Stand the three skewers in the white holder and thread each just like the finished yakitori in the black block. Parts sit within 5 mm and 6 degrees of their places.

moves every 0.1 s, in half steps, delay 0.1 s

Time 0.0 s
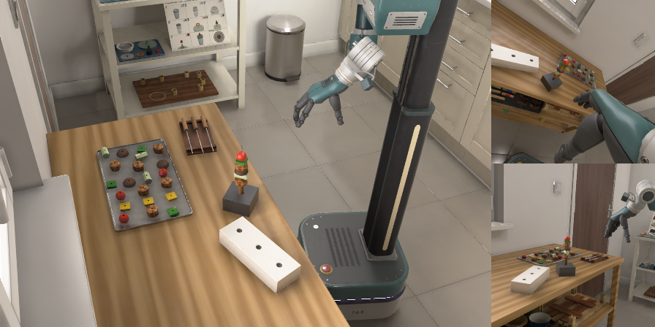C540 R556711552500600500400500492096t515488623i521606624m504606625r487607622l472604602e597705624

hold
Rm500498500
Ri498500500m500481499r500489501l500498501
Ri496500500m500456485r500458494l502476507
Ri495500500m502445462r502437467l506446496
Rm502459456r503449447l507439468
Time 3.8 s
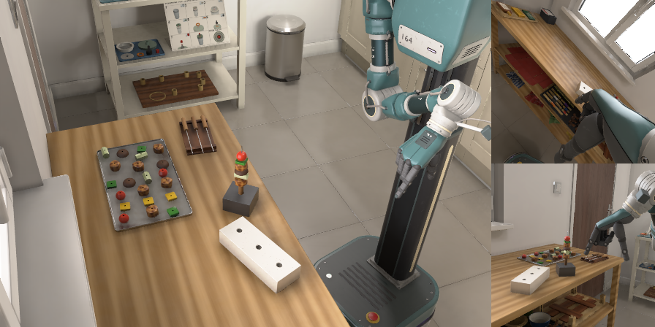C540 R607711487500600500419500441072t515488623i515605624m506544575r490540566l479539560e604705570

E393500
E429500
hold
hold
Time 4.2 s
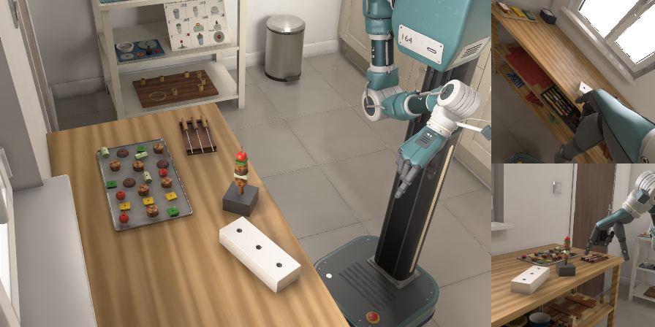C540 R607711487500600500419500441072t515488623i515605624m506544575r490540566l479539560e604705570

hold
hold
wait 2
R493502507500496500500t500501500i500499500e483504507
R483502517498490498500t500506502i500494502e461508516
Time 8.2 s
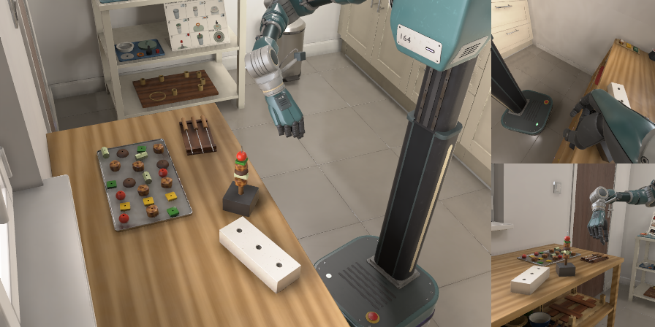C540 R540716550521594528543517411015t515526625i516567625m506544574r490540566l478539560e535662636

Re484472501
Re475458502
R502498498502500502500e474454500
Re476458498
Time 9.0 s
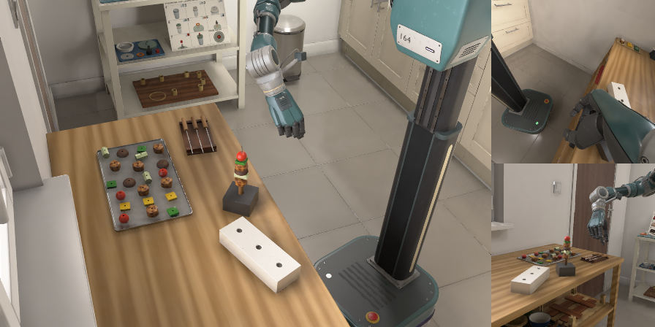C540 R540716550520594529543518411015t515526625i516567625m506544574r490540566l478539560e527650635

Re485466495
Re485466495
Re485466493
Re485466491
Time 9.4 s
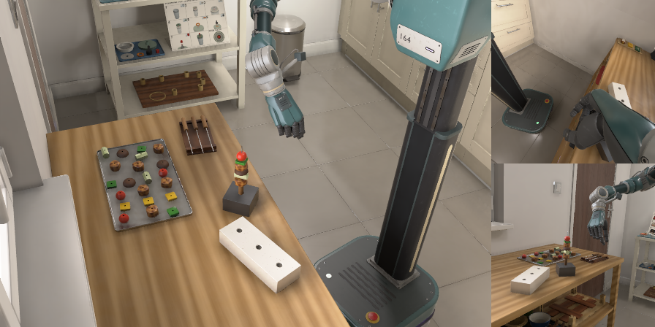C540 R539716550520594529543518412015t515526625i516567625m506544574r490540566l478539560e523643633

Re487468492
R504498501e491474494
hold
hold
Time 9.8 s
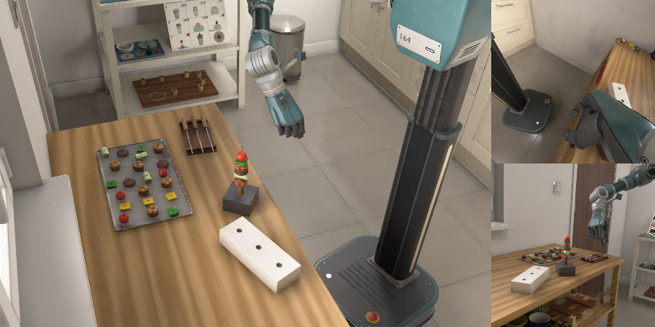C540 R540716550521594529543518411015t515526625i516567625m506544574r490540566l478539560e520636631

R502500500
R494500509500494500500
R484504522498490502500
R471508542497480504500
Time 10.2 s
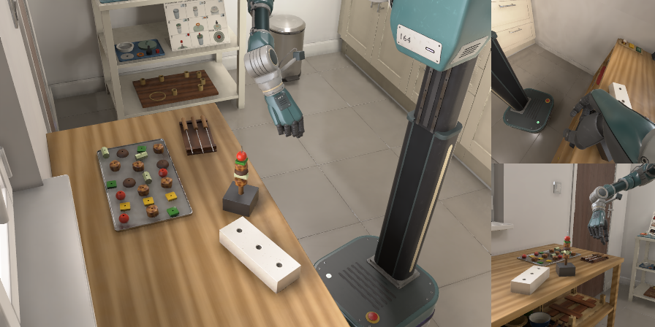C540 R538716552520594529545517413015t515526625i516567625m506544574r490540566l478539560e520636631

R457510560497472506500
R447512572495466505500
R440514581493462505500
R437514585493460505500
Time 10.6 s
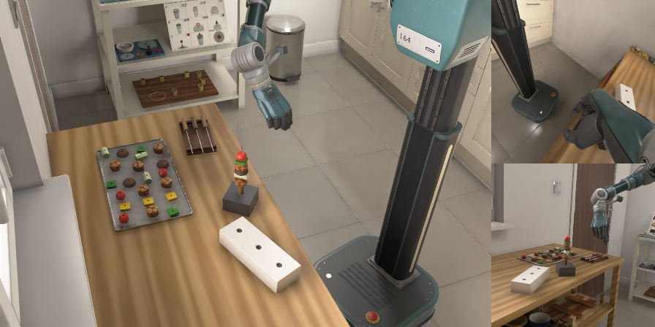C540 R528718564510595528561516423015t515526625i516567625m506544574r490540566l478539560e524634636

R437514585495460503500
R438514581495460503500
R439516575498462502500
R443518563502464500500e490498488
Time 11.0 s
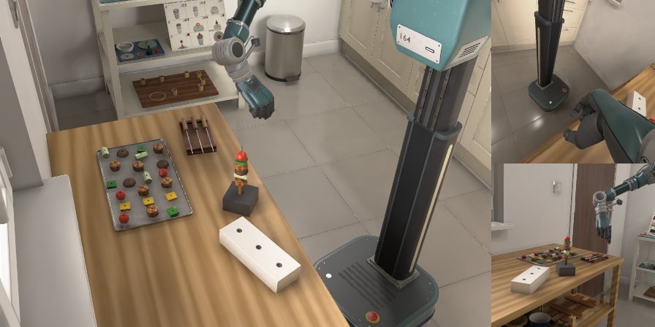C540 R514721582500597525580516442015t515526625i516567625m506544574r490540566l478539560e527633641

R447522552508466499500e482506475
R447522540514468502500e475512465
R452526532518470501500e476520461
R453526529518472503500e475522457
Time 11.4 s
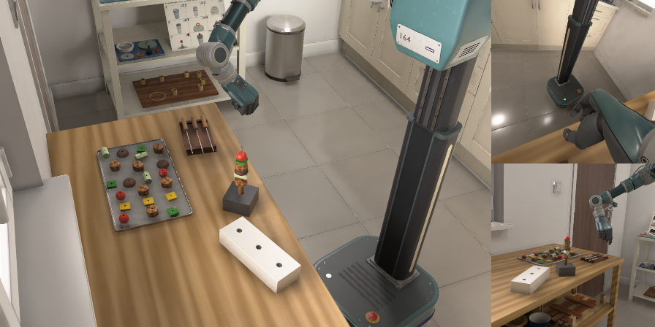C540 R502726592493595531591519463015t515526625i516567625m506544574r490540566l478539560e524634637

R454526531518474503500
R454526531520474503500
R454526531519472505500
R455526529517472505500
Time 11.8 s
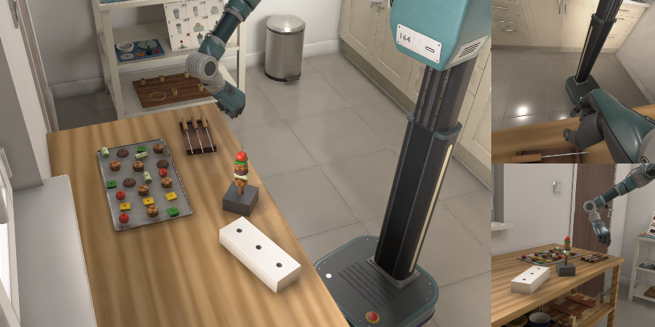C540 R492732599485590541596523484015t515526625i516567625m506544574r490540566l478539560e519638629

R454526531517474507500
R454526531517474509500
R454526531517474509500
R457526529515474509500
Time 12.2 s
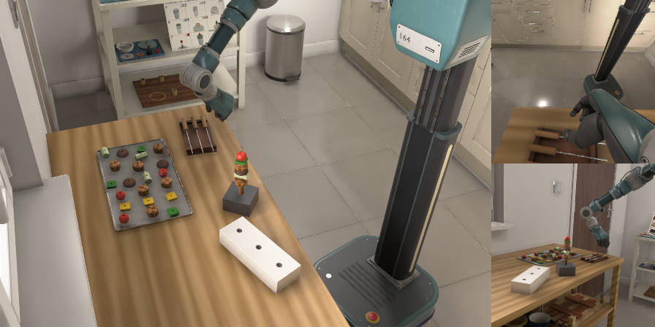C540 R481738606472584547596529505015t515526625i516567625m506544574r490540566l478539560e517642621

R459528528513476508500
R468528523511480508500
R479530517509484508500
R488524510e497514479
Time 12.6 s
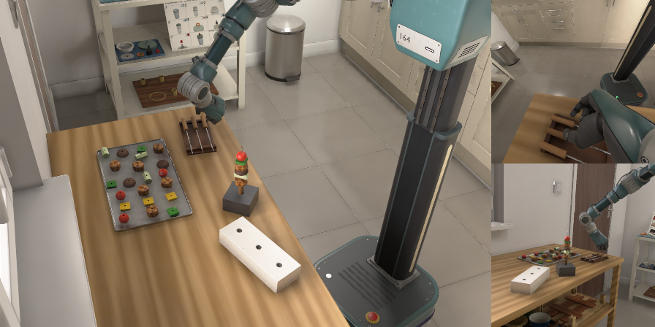C540 R472744612460577549592533522015t515526625i516567625m506544574r490540566l478539560e516646616

R497518506502496502500
hold
R504502499
hold
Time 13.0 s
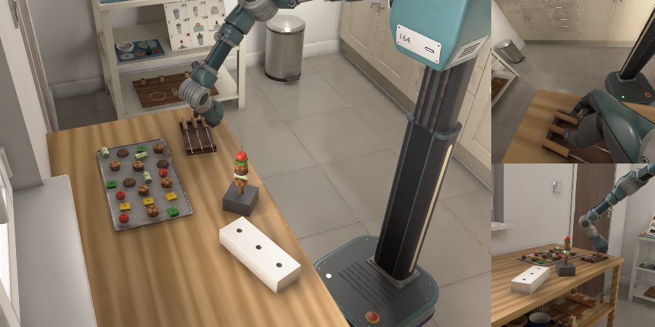C540 R471747612458576549591534526015t515526625i516567625m506544574r490540566l478539560e515649613

hold
hold
hold
R504496501
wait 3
R506504501500502500500
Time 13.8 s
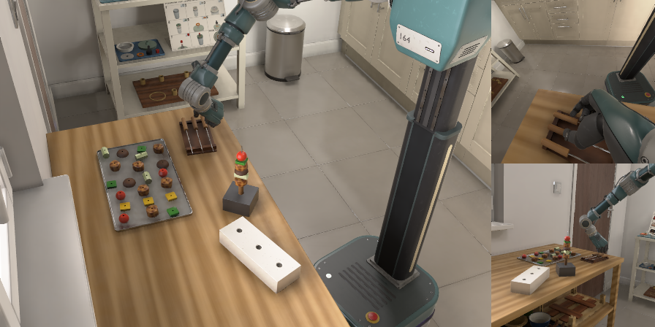C540 R471747613458576549591534525015t515526625i516567625m506544574r490540566l478539560e515648613

R510512504500504502500
R515524505500506502500
R517530505500506500500
R513532504500506500500
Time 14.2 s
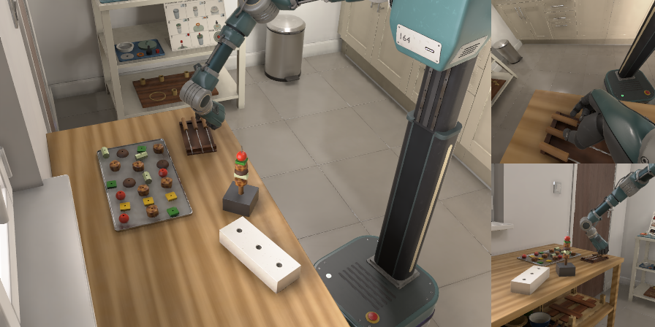C540 R473751613459576550591534523015t515526625i516567625m506544574r490540566l478539560e516650613

R508528501
R506520499
R504510501
R504504501
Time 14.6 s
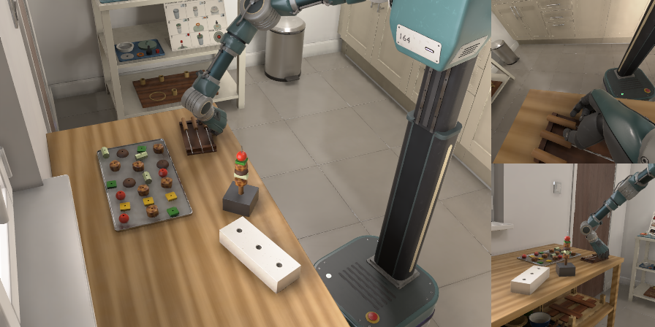C540 R474756614460576551592534521015t515526625i516567625m506544574r490540566l478539560e517654610

hold
R502498498
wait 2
R502500500
R502502500
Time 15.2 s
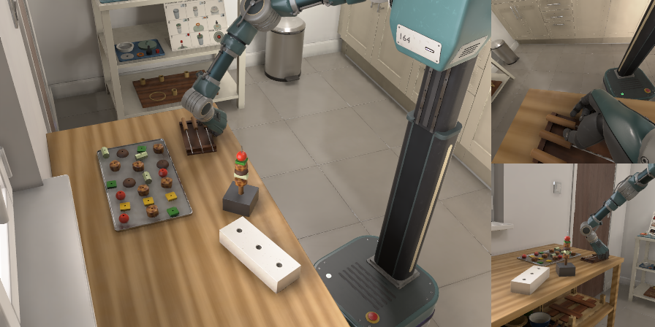C540 R474757614460576551592534521015t515526625i516567625m506544574r490540566l478539560e517655609

R504504499
R504502499
R504502501
R502502500
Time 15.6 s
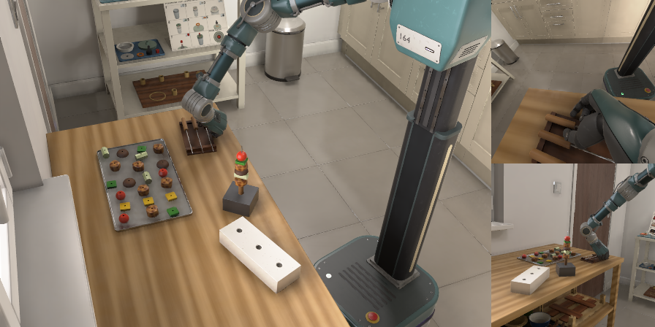C540 R474758614460576551592534521015t515526625i516567625m506544574r490540566l478539560e517656609

R502504498
hold
R504502501
R504502501
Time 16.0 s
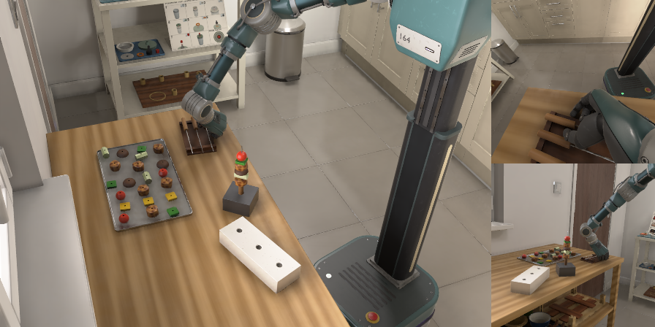C540 R473759614460576551592535521015t515526625i516567625m506544574r490540566l478539560e517657608

R504504501
R502496500i499502501
R502496500
hold
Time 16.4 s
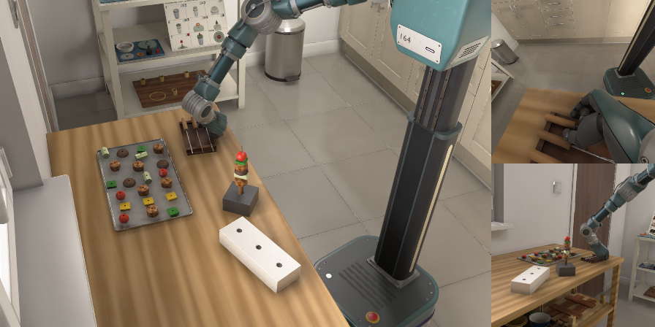C540 R473759614460576551592534521015t515526625i515567625m506544574r490540566l478539560e517657608

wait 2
Ri499502500
R502498500t500507500i500495500
R500494500
R498492500i500495500
Rt500506500i500494500
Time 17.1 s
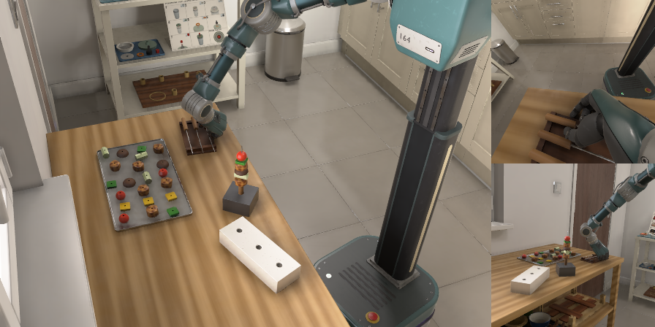C540 R473758614460576551592534521008t515531625i515564626m506543574r490540566l478539560e517657608

R502496498t500505500i500499500
Rt500506500
Rt501503499i501495499
Rt501506497i502489497m500500498r500501498l501500498
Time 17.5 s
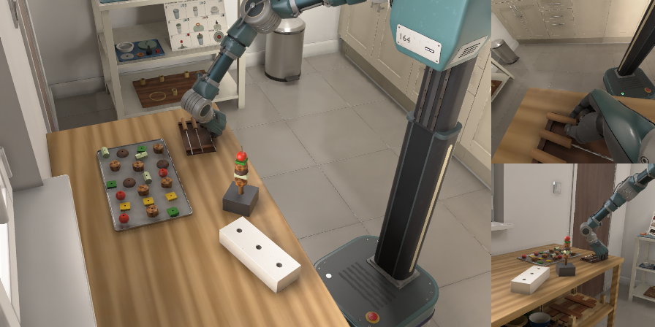C540 R473758614460576551592534521003t515535625i515562626m506544574r490540566l478539560e517656608

Rt501507497i502488497m500500497r500500497
Rt500509497m500500497r500500497l501500497
R504494501t501510497m500500497r500500497
R504486501m500500497r500500497l501500498
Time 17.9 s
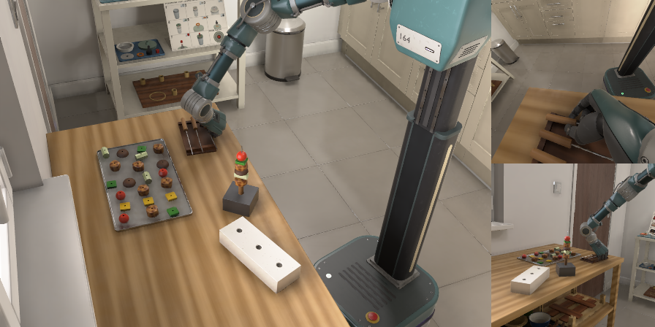C540 R473758614460576551592534521002t515535624i516559626m506544572r490540564l479539557e517656608

R503474496500502500500m500500497r500500497l501500498
R502462488498502500500
R505456472494506499500m500500497r500500497l500500498
R508456455490510498500
